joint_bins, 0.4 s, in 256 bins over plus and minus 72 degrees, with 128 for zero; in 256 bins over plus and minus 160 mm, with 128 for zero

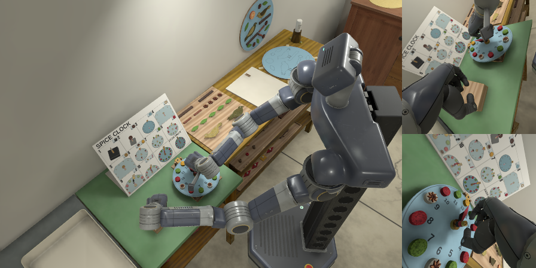R joints -12 51 -55 63 -3 -112 74, 521 -36 82, -15 -33 -93, 84 -54 6, 11, tips 17 29 107, 17 66 108, 6 43 74, -10 40 65, -22 39 59. L joints 15 63 -4 41 42 -103 -84, 616 220 157, 0 0 -100, -14 99 0, 9, tips 17 -30 106, 18 -64 108, 7 -44 74, -10 -40 66, -21 -39 60. Torso joints 607. Base. Camera 353 738 1296, 11 -62 -77, -99 -9 -7

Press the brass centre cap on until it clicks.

141 119 128 150 129 137 135 31 128 128 128 128 128 128 128 128 128 128 128 128 128 128 128 128 128 128 128 128 128 128 24 128 128 128 128 128 128 128 128 128 128 128 128 128 128 128 128 128 128 128
